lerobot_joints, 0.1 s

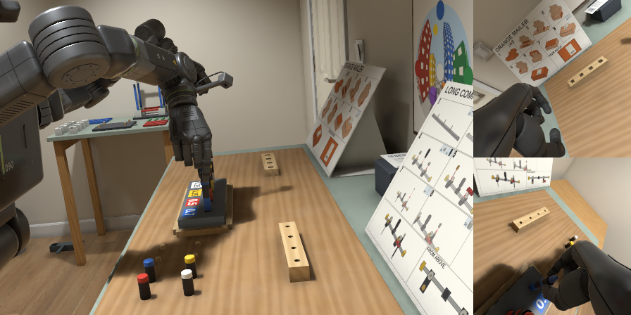R joints 121 11 -111 90 95 -106 145, 494 -89 119, 0 0 -100, 26 -96 0, 5, tips 15 33 124, 16 60 125, 7 45 64, -10 43 57, -21 41 52. L joints 98 82 -61 109 84 -86 26, 444 417 215, 0 0 -100, -100 0 0, 15, tips 17 -26 107, 17 -68 108, 6 -43 74, -9 -40 66, -21 -39 59. Torso joints 231. Base. Camera 581 -996 371, -2 97 -24, 100 0 -10
{"right_j1.pos": 121.4, "right_j2.pos": 10.9, "right_j3.pos": -111.4, "right_j4.pos": 89.6, "right_j5.pos": 95.2, "right_j6.pos": -105.9, "right_j7.pos": 145.1, "right_grip.pos": 5, "right_thumb_x.pos": 15.5, "right_thumb_y.pos": 32.6, "right_thumb_z.pos": 123.7, "right_index_x.pos": 15.6, "right_index_y.pos": 59.6, "right_index_z.pos": 125.0, "right_middle_x.pos": 6.9, "right_middle_y.pos": 44.6, "right_middle_z.pos": 64.0, "right_ring_x.pos": -10.2, "right_ring_y.pos": 42.7, "right_ring_z.pos": 57.2, "right_little_x.pos": -21.5, "right_little_y.pos": 41.4, "right_little_z.pos": 51.8, "left_j1.pos": 97.9, "left_j2.pos": 82.0, "left_j3.pos": -60.9, "left_j4.pos": 108.9, "left_j5.pos": 83.9, "left_j6.pos": -86.1, "left_j7.pos": 25.8, "left_grip.pos": 15, "left_thumb_x.pos": 17.3, "left_thumb_y.pos": -25.8, "left_thumb_z.pos": 106.5, "left_index_x.pos": 17.2, "left_index_y.pos": -68.0, "left_index_z.pos": 107.7, "left_middle_x.pos": 6.3, "left_middle_y.pos": -43.2, "left_middle_z.pos": 74.0, "left_ring_x.pos": -9.5, "left_ring_y.pos": -39.8, "left_ring_z.pos": 65.6, "left_little_x.pos": -21.5, "left_little_y.pos": -39.1, "left_little_z.pos": 59.2, "t1.pos": 231.2, "forward.pos": 0.0, "left.pos": 0.0, "turn_left.pos": 0.0}

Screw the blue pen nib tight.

{"right_j1.pos": 121.4, "right_j2.pos": 10.8, "right_j3.pos": -111.4, "right_j4.pos": 89.9, "right_j5.pos": 95.0, "right_j6.pos": -105.8, "right_j7.pos": 145.2, "right_grip.pos": 0, "right_thumb_x.pos": 16.4, "right_thumb_y.pos": 35.1, "right_thumb_z.pos": 123.2, "right_index_x.pos": 15.7, "right_index_y.pos": 57.6, "right_index_z.pos": 124.4, "right_middle_x.pos": 6.9, "right_middle_y.pos": 44.3, "right_middle_z.pos": 65.2, "right_ring_x.pos": -10.3, "right_ring_y.pos": 42.3, "right_ring_z.pos": 58.0, "right_little_x.pos": -21.1, "right_little_y.pos": 41.5, "right_little_z.pos": 52.0, "left_j1.pos": 97.8, "left_j2.pos": 82.0, "left_j3.pos": -60.9, "left_j4.pos": 108.9, "left_j5.pos": 83.9, "left_j6.pos": -86.1, "left_j7.pos": 25.8, "left_grip.pos": 15, "left_thumb_x.pos": 17.2, "left_thumb_y.pos": -25.8, "left_thumb_z.pos": 106.5, "left_index_x.pos": 17.2, "left_index_y.pos": -68.0, "left_index_z.pos": 107.7, "left_middle_x.pos": 6.4, "left_middle_y.pos": -43.2, "left_middle_z.pos": 73.7, "left_ring_x.pos": -9.5, "left_ring_y.pos": -39.8, "left_ring_z.pos": 65.6, "left_little_x.pos": -21.3, "left_little_y.pos": -39.1, "left_little_z.pos": 59.0, "t1.pos": 231.2, "forward.pos": 0.0, "left.pos": 0.1, "turn_left.pos": 0.0}
